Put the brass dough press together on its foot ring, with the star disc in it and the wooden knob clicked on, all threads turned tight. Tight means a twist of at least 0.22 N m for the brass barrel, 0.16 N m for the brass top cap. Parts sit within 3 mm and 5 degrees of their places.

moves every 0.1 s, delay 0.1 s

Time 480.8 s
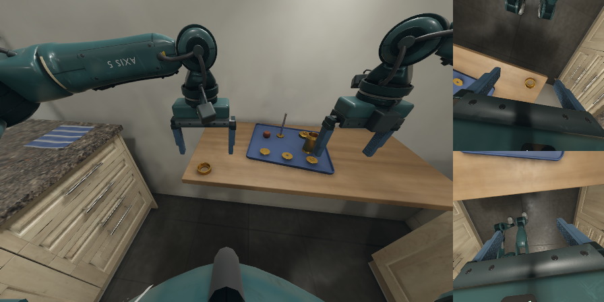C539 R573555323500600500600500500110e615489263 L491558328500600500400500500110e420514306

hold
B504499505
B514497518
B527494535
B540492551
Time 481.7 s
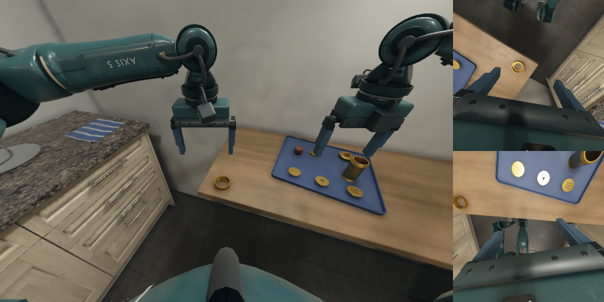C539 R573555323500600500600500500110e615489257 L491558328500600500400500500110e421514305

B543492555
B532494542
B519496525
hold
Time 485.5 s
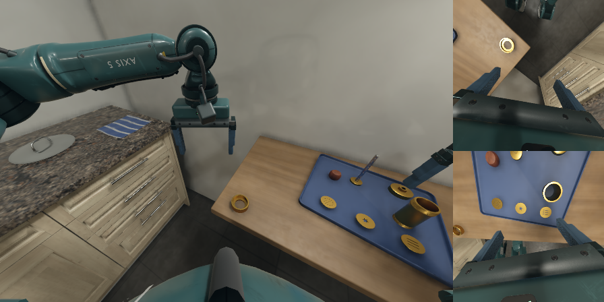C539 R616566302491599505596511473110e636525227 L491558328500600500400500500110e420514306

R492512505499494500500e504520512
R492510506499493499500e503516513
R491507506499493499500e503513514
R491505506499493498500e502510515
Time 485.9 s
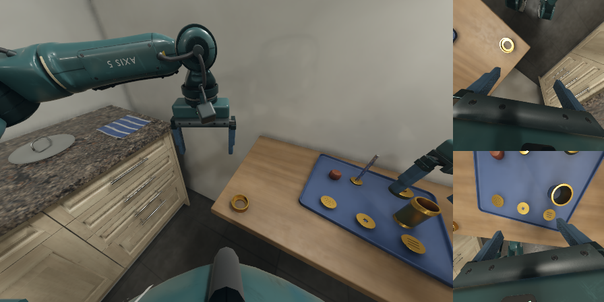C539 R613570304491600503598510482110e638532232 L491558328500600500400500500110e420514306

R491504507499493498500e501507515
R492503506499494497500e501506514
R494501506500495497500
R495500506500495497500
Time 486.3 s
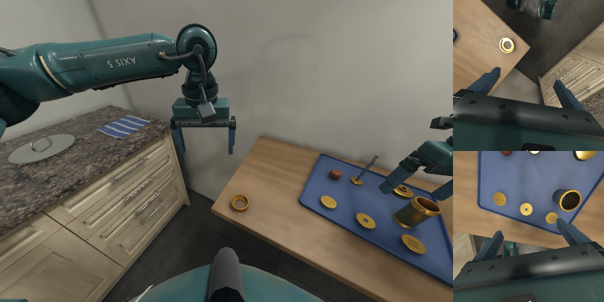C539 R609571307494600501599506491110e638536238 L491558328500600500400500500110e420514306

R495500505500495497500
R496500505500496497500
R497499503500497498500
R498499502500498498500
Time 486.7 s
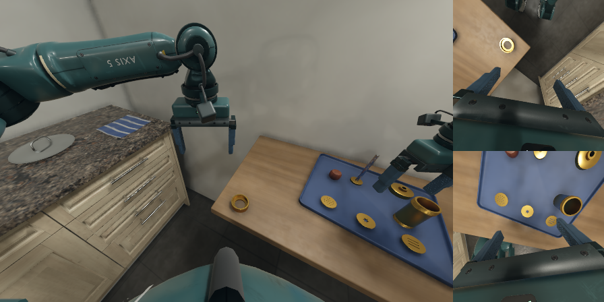C539 R607571309498600500600502498110e638537242 L491558328500600500400500500110e420514306

R499499502500498499500
hold
hold
hold
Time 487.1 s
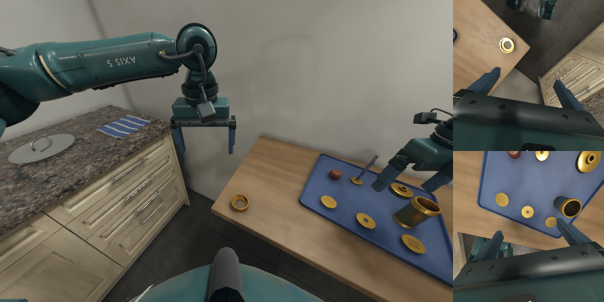C539 R607571310500600500600500500110e638537244 L491558328500600500400500500110e420514306

R500505500500500499462 L500502498498496500500
R500511500 L499504497495491500500
R500519499 L499506495493487499500
R500524499 L499506494492485499500
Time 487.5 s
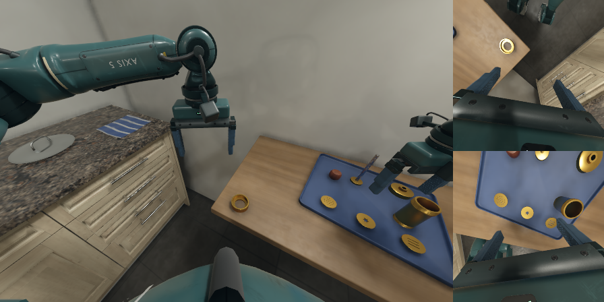C539 R607574310500600500600500500110e638538244 L490559327500600496400500492110e420514306

R500530499 L500506493491483498500
R500535499500499500500 L500507494491483498500
R500537499 L500507495491484497500
R500536499 L500506495492484497500
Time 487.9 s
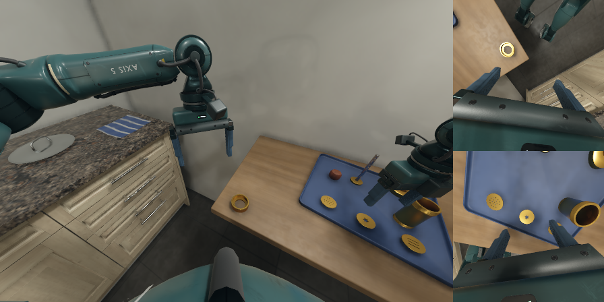C539 R607587309500600500600500501078e638538241 L490562325505599484405500468110e418517307

R500531500500500500500 L500506494492484496500
R500526500 L500506494492484496500
R500519500 L501506495492483496500
R500512499 L501507495493483495500e487506495
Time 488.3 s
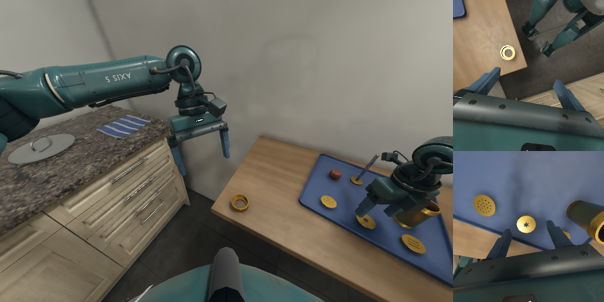C539 R607600309500600500600500501072e638538241 L491564322516596475415500447110e414521306

R501506500 L501506495493484494500
R500502500 L501506495493484494500
L501506496493484494500
L501506496494484493500
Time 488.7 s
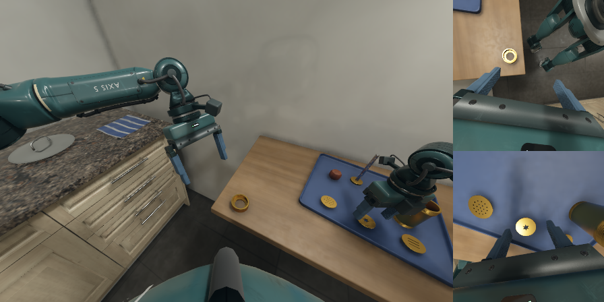C539 R607602309500600500600500501072e638539242 L491567320530591471431500428110e408524304

R500500500 L501505496495484493500
L502506496495484493500
L502506497496484492500
L501506498496483492500
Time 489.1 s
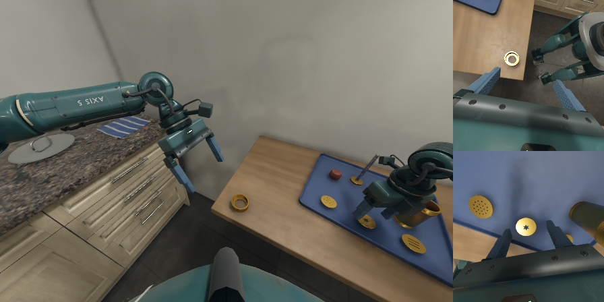C539 R607602309500600500600500501072e638539242 L492569319546585473449500414110e401528300

L501506498496483492500
L501506497497484492500e481506484
L501507498498484491500e482505483
L501507499498484491500e481507482
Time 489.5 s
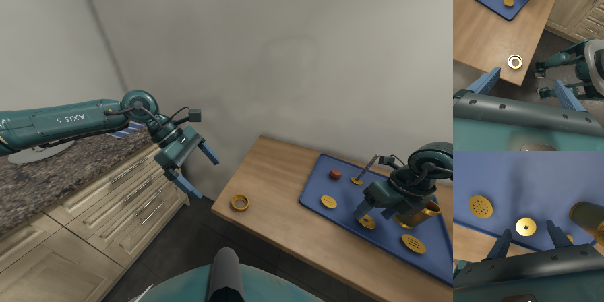C539 R607602309500600500600500501072e638539242 L492572318561577482472500404110e393532294

L501508499498484491500
L501508499499484492500
L500509499500484492500
L500510499500483491480
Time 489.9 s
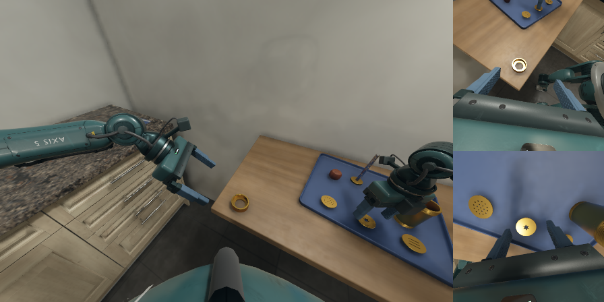C539 R607602309500600500600500501072e638539242 L493575317573568497495500400110e386535287

L500511500500483491500
L500512500501484491500
L500515500502484492500
L501519499502485492500
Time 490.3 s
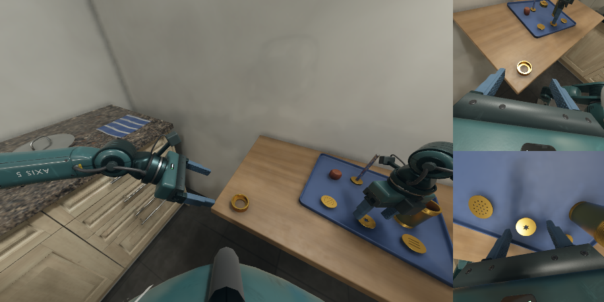C539 R607602309500600500600500501072e638539242 L493580317580558516520500402090e381538280

L502526500502488493500e497525493
L502533500501491495500
L502531501501494497500
L502523501501498499500
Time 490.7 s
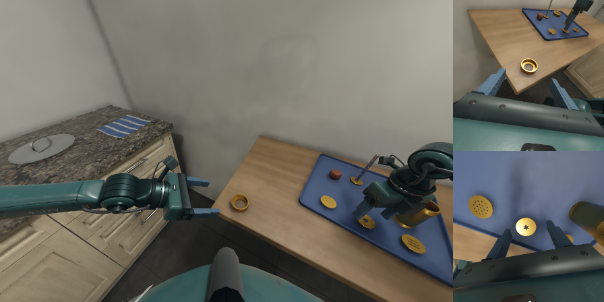C539 R607602309500600500600500501072e638539242 L494592317581551530535499406090e380548277

L501513501
hold
hold
hold
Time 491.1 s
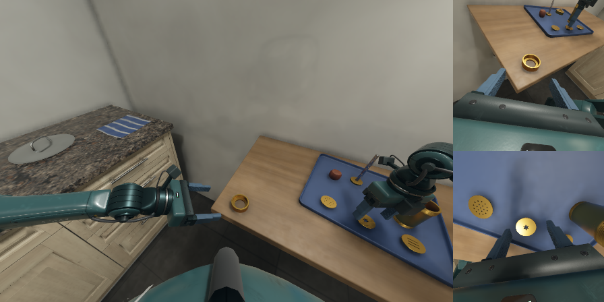C539 R607602309500600500600500501072e638539242 L494597317581550531536500407090e380553277

hold
R497505498500499500492
R495509497500499500487
R496512497
R498511499
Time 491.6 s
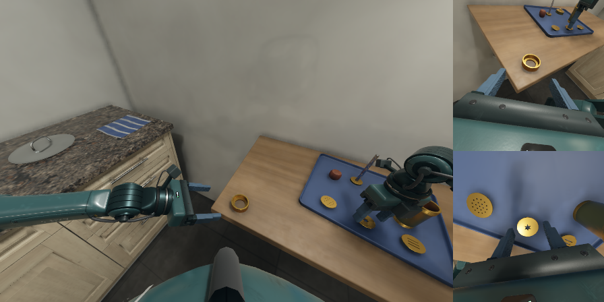C539 R606605309500600500600500502059e638539242 L494597317581550531536500407090e380553277

R499507499
hold
hold
R500500500500500500483
hold
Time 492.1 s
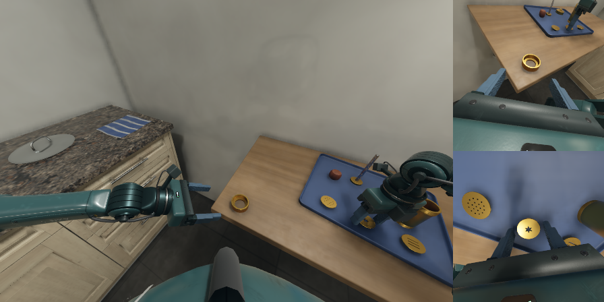C539 R605607308500600500600500502059e638539242 L494597317581550531536500407090e380553277

hold
hold
hold
hold
R500491501500499500500
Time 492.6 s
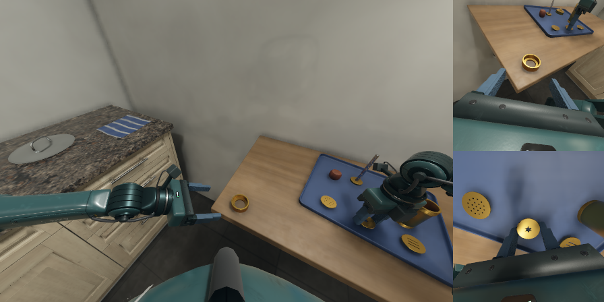C539 R605607308500600500600500502045e638539242 L494597317581550531536500407090e380553277

R496482501500497500500
R480480504500491500500
R462484507500485500500
R450489509499481500500
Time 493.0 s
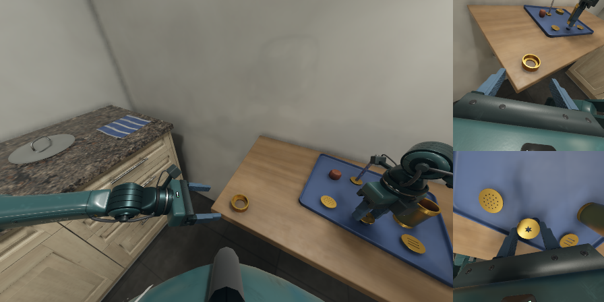C539 R600601309500600500599500511045e638539243 L494597318581550531536500407090e380553277

R447492510499481500500
R445493510500481501500e487515547
R445493509500481501500
R445493509500481501500
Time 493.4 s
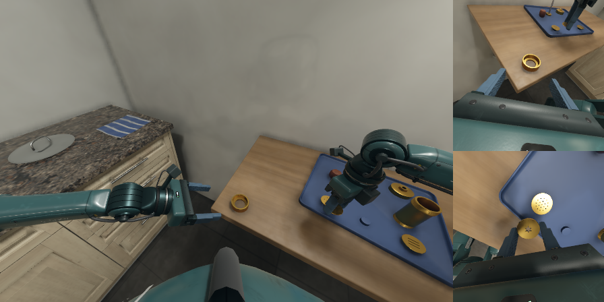C539 R578597313501600500593500538045e634546261 L494596317581550531536500407090e380552277

R445493510500481501500
R445493510500482501500
R445493509500482500500
R445493509500481500500
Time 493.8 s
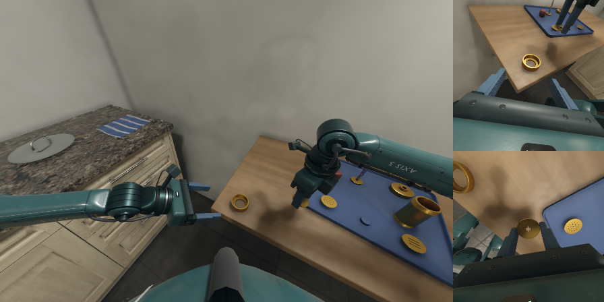C539 R555594317500600500579500561045e623551282 L494596317581550531536500407090e380553277

R445493509500481501500e460492541
R445493510500481501500e456488538
R446493510500481501500
R448494509500482501500e456490528 L500501500
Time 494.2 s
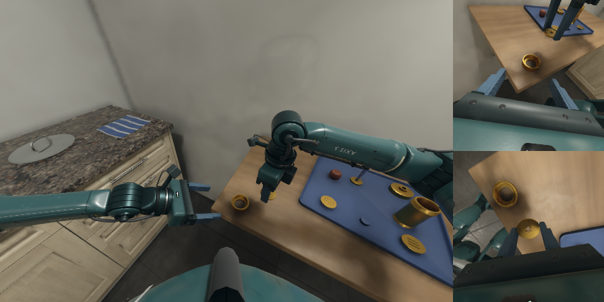C539 R532591321501600499559500581045e605550300 L494597317581550531536500407090e380553277

R453495508501483501500e458484523
R466501506501486500500e469489515
R480506503500489500500e483500507
R492506502500494501500
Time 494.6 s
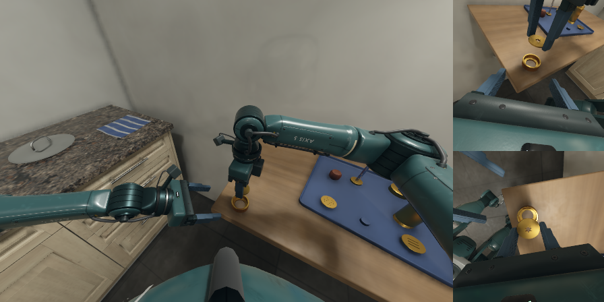C539 R515591324501600500539500592045e588546310 L494597318581550531536500407090e381553277

R497503501
hold
hold
hold
R502506499
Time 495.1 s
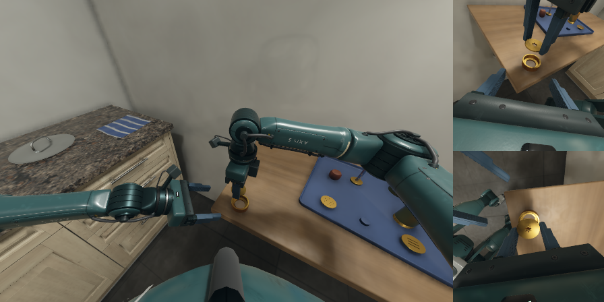C539 R513592325500600500536500593045e586547311 L494597317581550531536500407090e381553277

R503513498
R505521498
R505524498
R503521498
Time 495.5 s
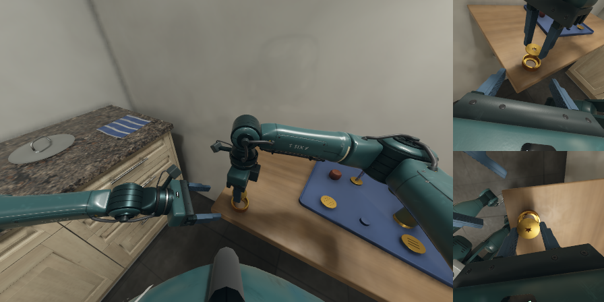C539 R514597324500600500536500593045e588549310 L494597317581550531536500407090e381553277

R501515499
R500508500
hold
hold
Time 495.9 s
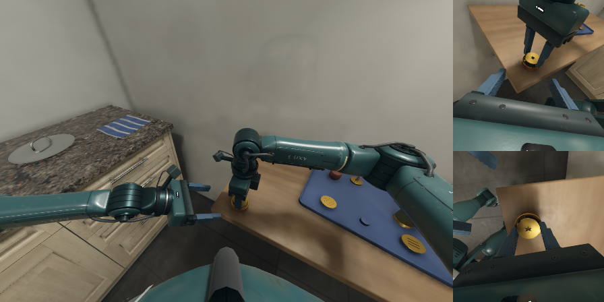C539 R515604324500600499536500593045e589553309 L494597317581550531536500407090e381553277

R500500500
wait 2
R500501500
R500503500
R500503500
R500502500
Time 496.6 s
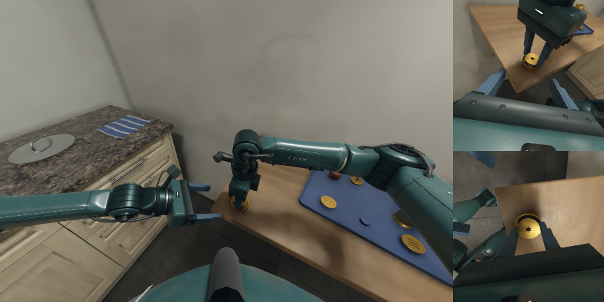C539 R515604324500600500536500593045e589553309 L494597317581550531536500407090e381553277

R500501500
R500501500500500500509
hold
hold
hold
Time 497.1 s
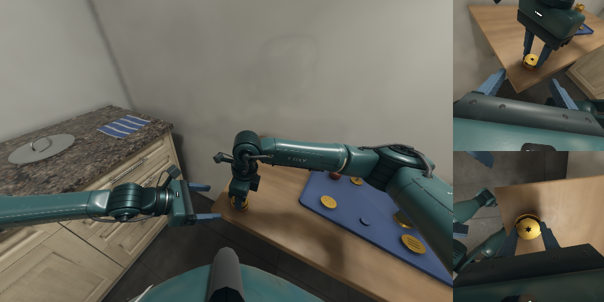C539 R515605324500600500536500593045e589554309 L494597317581550531536500407090e381553277

hold
hold
hold
hold
R500491500500501500500
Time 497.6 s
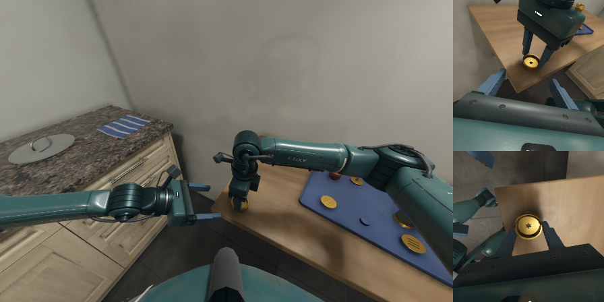C539 R515605324500600500536500593054e589554309 L494597317581550531536500407090e381553277

R503483500500503500523
R518480498500509500500
R536483496500515500500
R548487495500519500500
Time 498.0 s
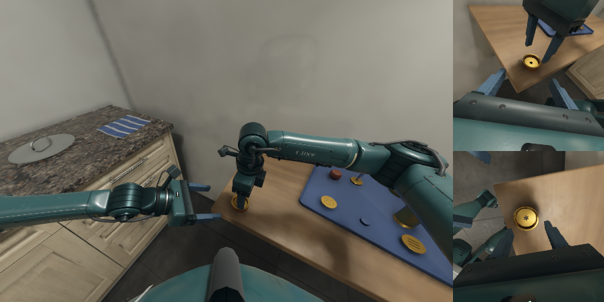C539 R520599323500600500544500590068e591551308 L494597317581550531536500407090e381553277

R552490494500519499500
R552491494499519499500
R553491494499519500500 L501500500500500500490
R554490494500519500500 L504501501
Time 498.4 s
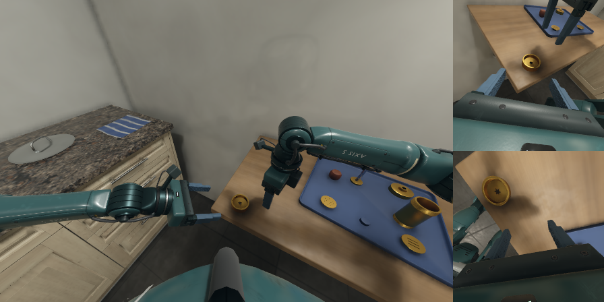C539 R541594321500600500567500574077e610548297 L494597317581550531536500407090e381553277

R553491494500519499500 L509503502
R553491494500518499500 L515506503
R553491494499518499500 L521508505
R553490494499519499500 L526510506
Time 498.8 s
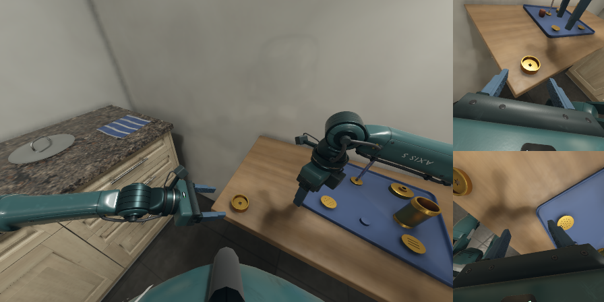C539 R564590318500600500585500553077e625545280 L499598318581550531536500407080e383556279

R553491494500519499500 L528511507e522520519
R553491494500519499500 L525511507e521517517
R554491494500519500500 L521511506e519515513
R553490494500519500500 L517510506
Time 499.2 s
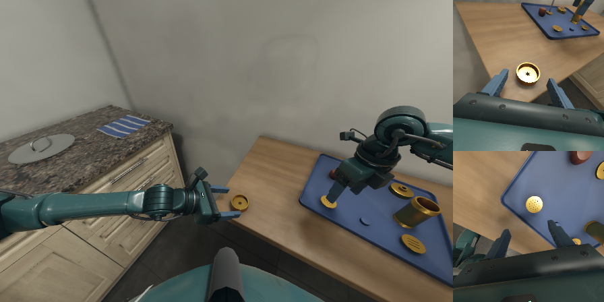C539 R586586315500600500596500528077e634541262 L510603321581550531536500407080e392564287

R553490494500519499500 L514509505
R553491494500518499500 L510507504
R554491494500518499500 L507504503
R553491494500519499500 L504502502
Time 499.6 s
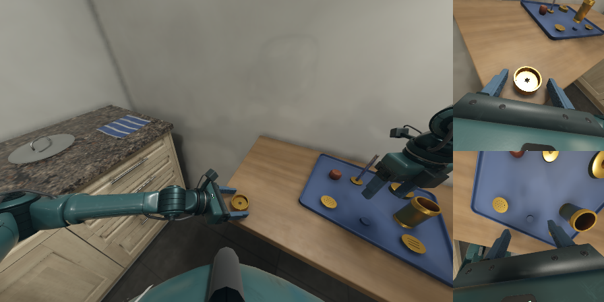C539 R608582313500600500600500501077e638538246 L515606323581550531536500407080e398569290

R553491494500519499500
R550493494500519499500 L500501500
R545497494500518499500
R531505496500514499500
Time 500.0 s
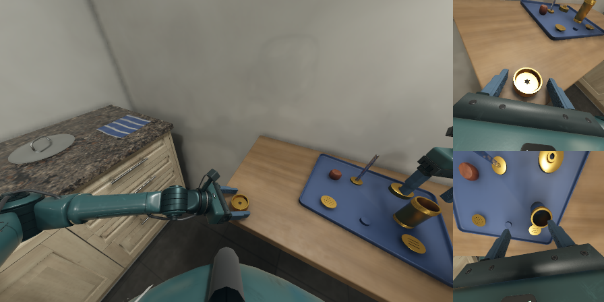C539 R630579310500600500596500473077e638537237 L516607324581550531536500407080e399570291

R516511498500510499500
R505510500500506500500
R501504500500502500500
hold
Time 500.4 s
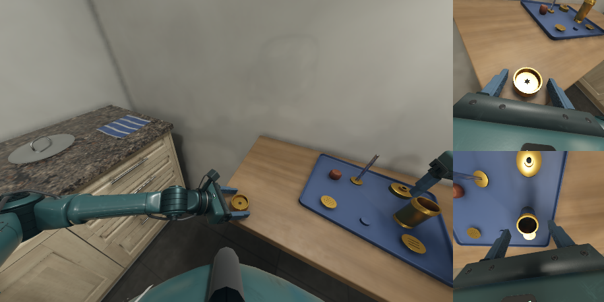C539 R636582310500600500592500461077e638536235 L516607324581550531536500407080e399570291

R500500500
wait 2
R499506500500500500492 L499500500500500500490
R498511500500500500487
R498514500
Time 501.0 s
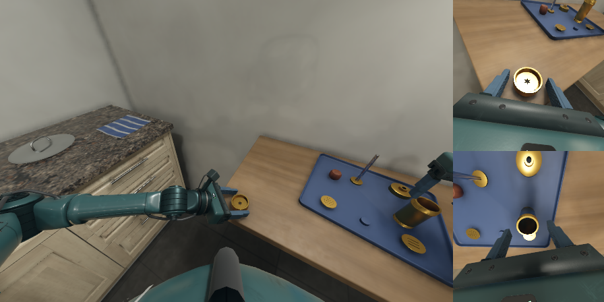C539 R636584310500600499592500461069e638536235 L516607324581550531536500407071e399570291

R499514499
R499513499
R500511500
R500506500
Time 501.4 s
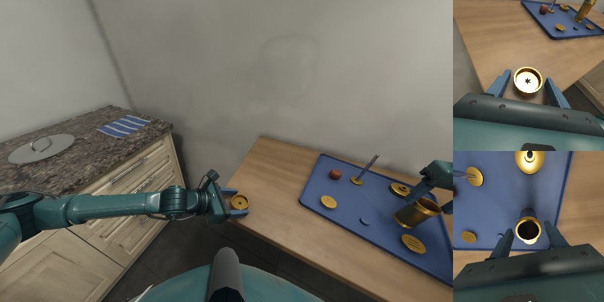C539 R635589309500600499592500461064e638536235 L516607324581550531536500407070e399570290

hold
R500500500
R500500500500500500479 L500500500500500500480
hold
hold
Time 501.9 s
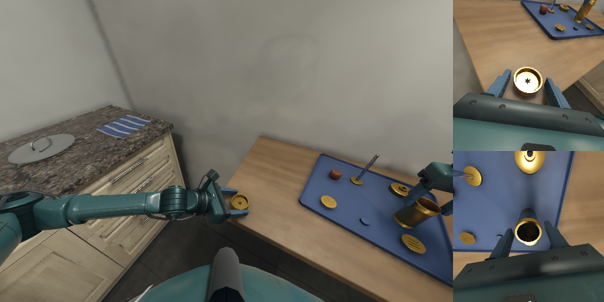C539 R636590309500600499592500461064e638536235 L516607324581550531536500407066e399570290

hold
hold
hold
L500500500500500500490
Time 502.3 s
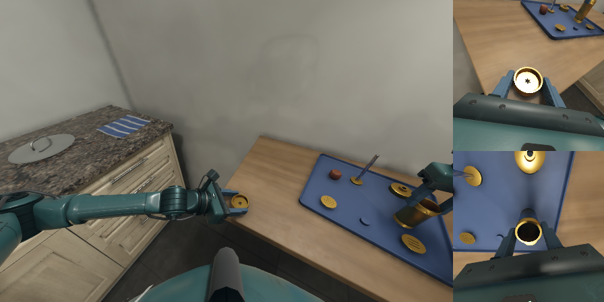C539 R636590309500600499592500461051e638536235 L516607324581550531536500407058e399570290

hold
R500500500500500500490
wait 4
R500491500500499500500
R497483501500497500500
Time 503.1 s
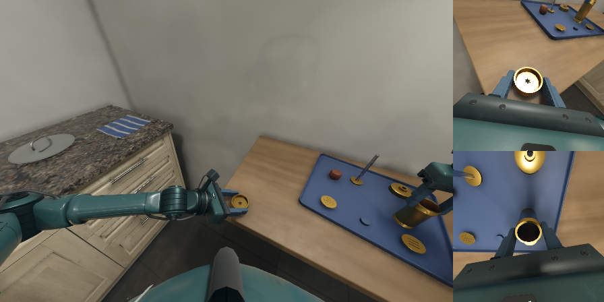C539 R635590309500600499592499461050e638536235 L516607324581550531536500407057e399570290

R483481503501491500500
R466485505500485500500
R454490506500482500500
R450494507500482501500
